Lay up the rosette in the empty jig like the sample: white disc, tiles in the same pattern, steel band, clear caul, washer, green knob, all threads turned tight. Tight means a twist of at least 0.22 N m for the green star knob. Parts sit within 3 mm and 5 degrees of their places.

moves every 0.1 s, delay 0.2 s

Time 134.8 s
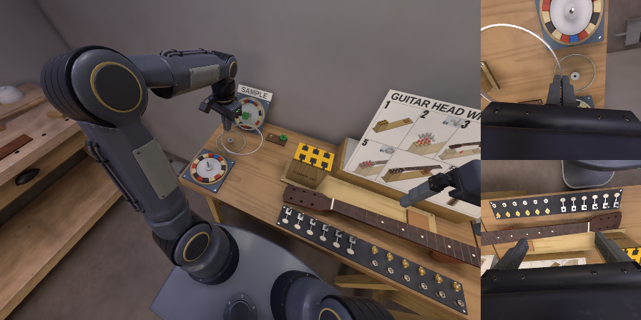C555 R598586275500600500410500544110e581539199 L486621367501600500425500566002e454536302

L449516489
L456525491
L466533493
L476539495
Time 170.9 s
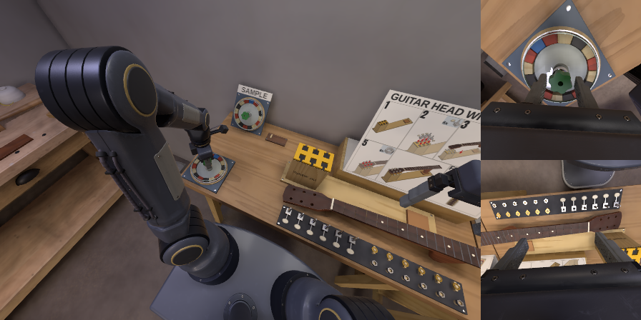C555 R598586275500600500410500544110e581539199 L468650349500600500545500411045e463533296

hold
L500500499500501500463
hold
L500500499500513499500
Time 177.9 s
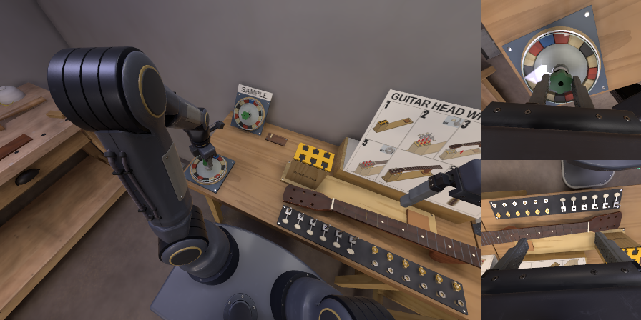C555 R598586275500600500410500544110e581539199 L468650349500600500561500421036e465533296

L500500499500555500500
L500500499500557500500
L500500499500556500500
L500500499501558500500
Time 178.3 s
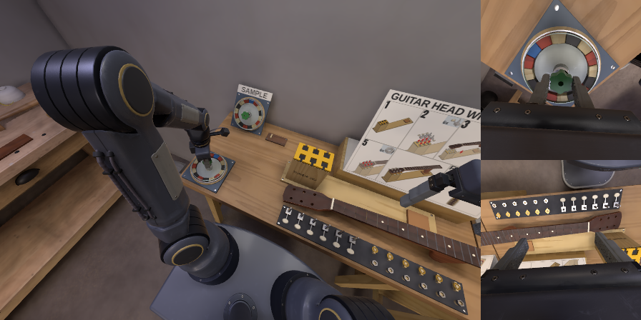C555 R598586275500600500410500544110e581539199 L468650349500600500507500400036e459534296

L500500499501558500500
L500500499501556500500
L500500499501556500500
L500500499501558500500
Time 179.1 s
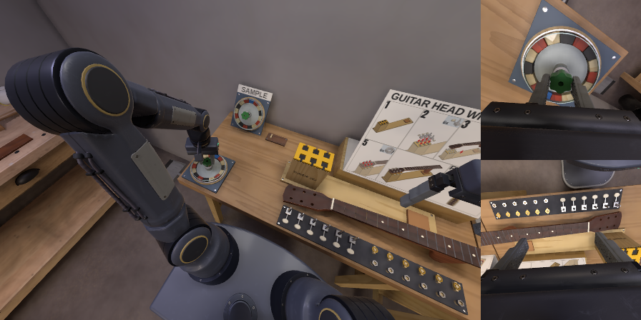C555 R598586275500600500410500544110e581539199 L468650349500600500401500511036e451535297

L500500499500557500500
L500500499501557500500
L500500499501557500500
L500500499501556500500
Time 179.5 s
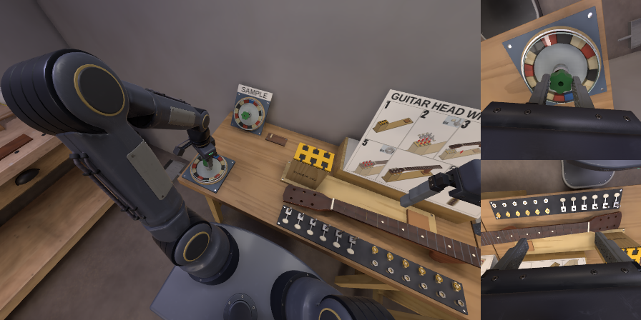C555 R598586275500600500410500544110e581539199 L468650349500600500444500583036e449536297

L500500499501557500500
L500500499501558500500
L500500499501557500500
L500500499501558500500
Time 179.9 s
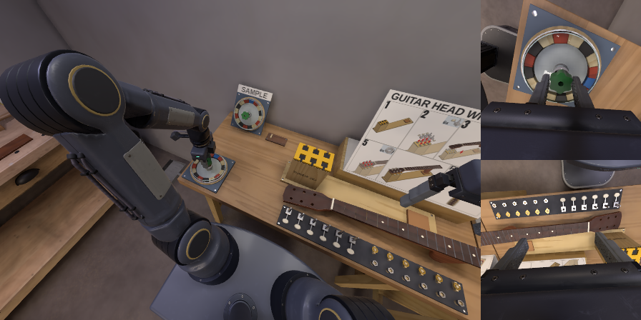C555 R598586275500600500410500544110e581539199 L468650349500600500527500596036e448536297

L500500499501557500500
L500500499501554500500
L500500499501532500500
L500500499500510500500
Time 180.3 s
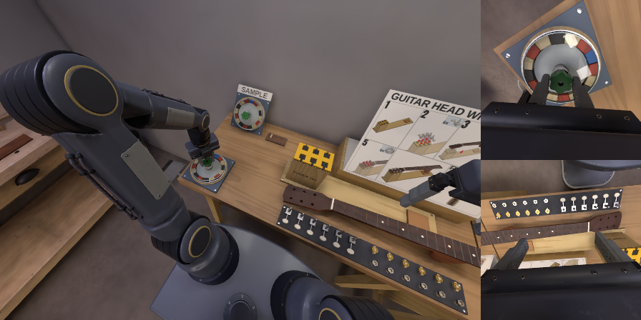C555 R598586275500600500410500544110e581539199 L468650349500600500591500541036e446536297

hold
hold
L500499499500500500510
L500499499500500500509
hold
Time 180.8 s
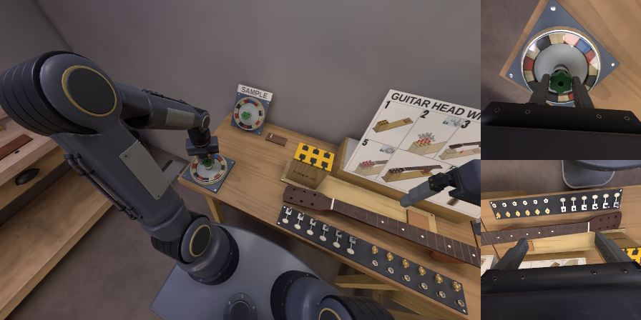C555 R598586275500600500410500544110e581539199 L468650349500600500599500513036e446537297

hold
L500500499500496500500
L500500499500476499500
L500500499500454499500
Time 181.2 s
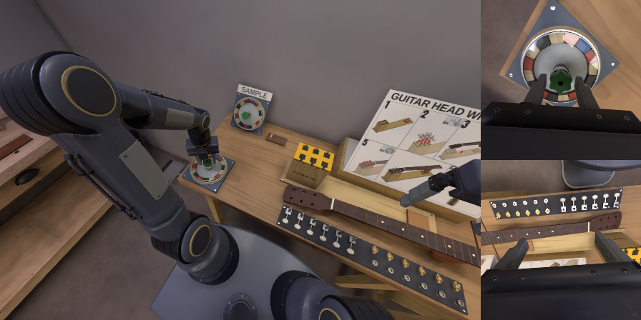C555 R598586275500600500410500544110e581539199 L468650349500600500599500513046e446536297

L499499500500445500500
L499499499500444500500
L500499499500443500500e506498500
L500500499500444500500
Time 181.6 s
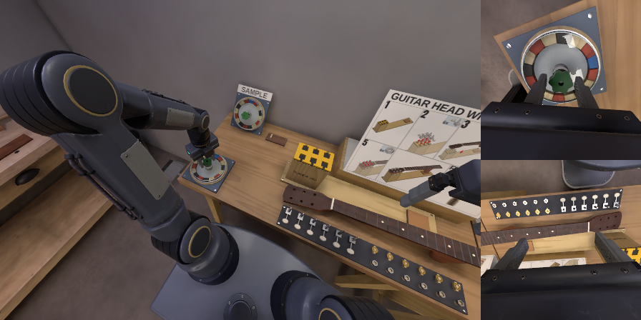C555 R598586275500600500410500544110e581539199 L468650349500600500568500573045e446536297

L500500500500444500500
L499500499500443500500
L500499500500442500500
L500499499500442499500
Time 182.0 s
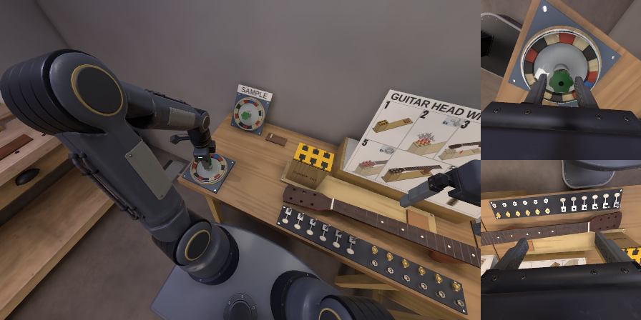C555 R598586275500600500410500544110e581539199 L468650349500600500489500599045e448536297

L500499499500443499500
L500500499499444500500
L500500500499443500500
L499499500500443500500
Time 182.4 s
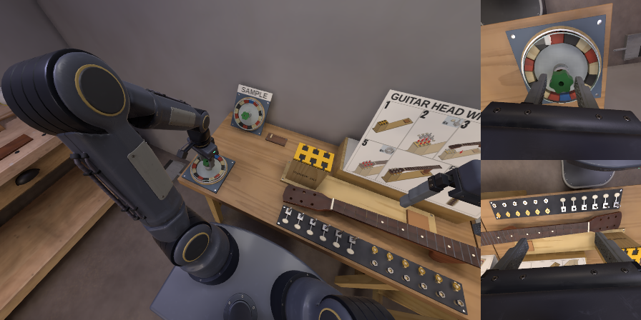C555 R598586275500600500410500544110e581539199 L468650349500600500417500555045e450535297

L499499499500443500500
L500500499500443499500e508498498
L500500499500442500500
L500499499500443500500
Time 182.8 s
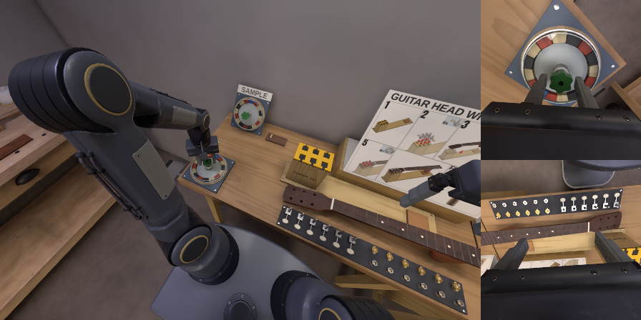C555 R598586275500600500410500544110e581539199 L468650349500600500404500471045e452535297

L499499499500443500500
L500500499500442500500
L500500499500443500500
L500500499500443499500
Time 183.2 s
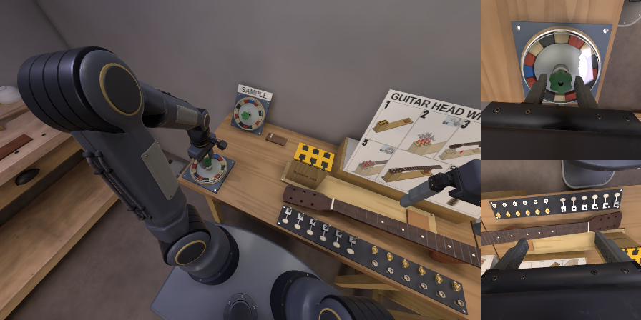C555 R598586275500600500410500544110e581539199 L468650349500600500451500413045e456534297

L499500499500443499500e517498499
L499499499500447500460
L500499500500467500460
L500499500500489500460
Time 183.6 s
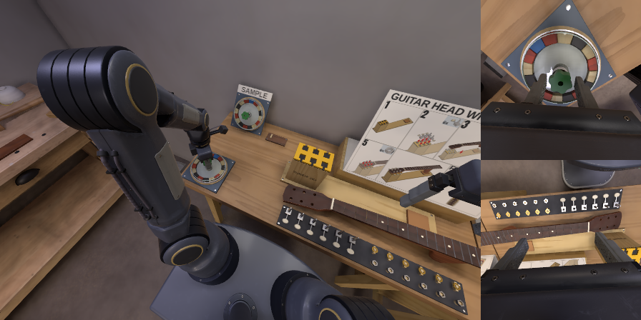C555 R598586275500600500410500544110e581539199 L468650349501600500544500410045e461534296

hold
L500500499500500500490
L500500499500500500490
L500500499500504500490
L500500499500525500500
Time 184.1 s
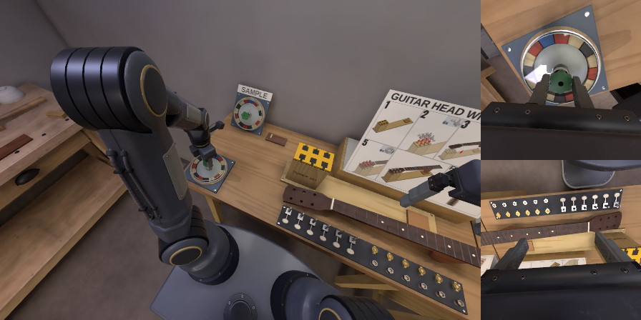C555 R598586275500600500410500544110e581539199 L468650349500600500561500421036e465533296

L500500499500546500500
L500500499501555500500
L500500499501558500500
L500500499501559500500
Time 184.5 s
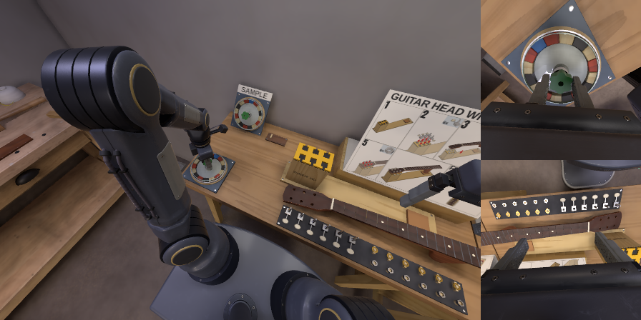C555 R598586275500600500410500544110e581539199 L468650349500600500529500404036e461534297

L500500499501557500500
L500500499501557500500
L500500499501557500500
L500500499500558500500
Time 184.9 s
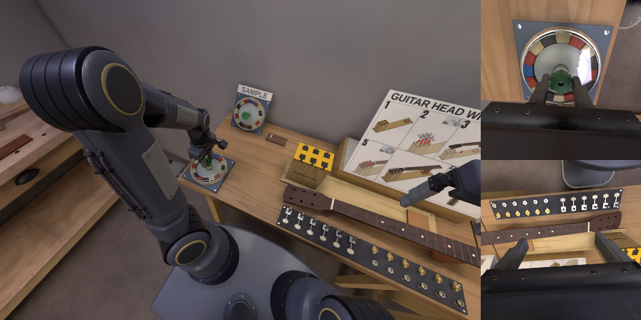C555 R598586275500600500410500544110e581539199 L468650349500600500444500417036e455534297

L500500499500558500500
L500500499500557500500
L500500499500556500500
L500500499500558500500
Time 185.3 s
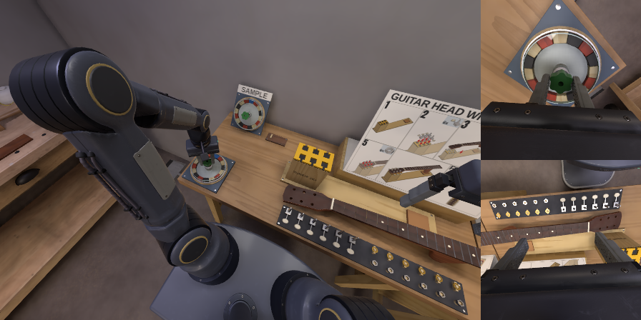C555 R598586275500600500410500544110e581539199 L468650349500600500400500491036e452535297

L500500499500557500500
L500500499500557500500
L500500499500558500500
L500500499500558500500
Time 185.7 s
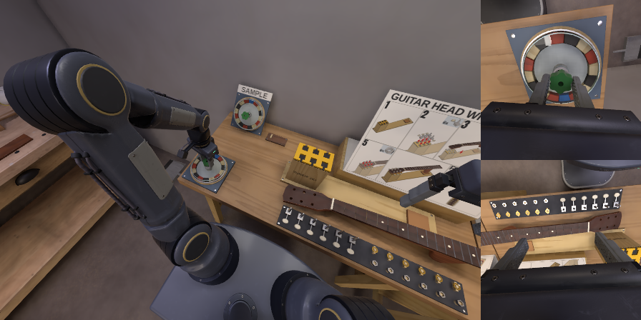C555 R598586275500600500410500544110e581539199 L468650349500600500429500570036e450536297

L500500499501556500500
L500500499501547500500
L500500499501538500500
L500499499500533500500
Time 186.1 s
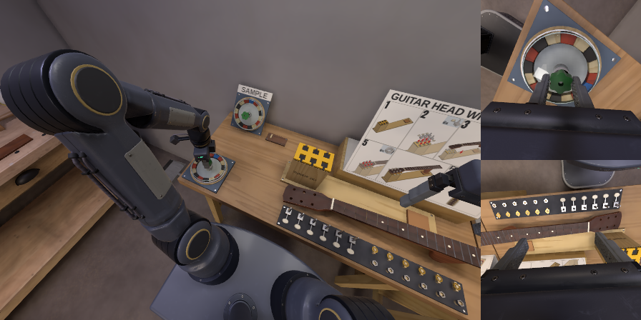C555 R598586275500600500410500544110e581539199 L468650349500600500497500600036e448536297

L500499499500532500500
L500499499501532500500
L500499499501532500500
L500499499500532500500
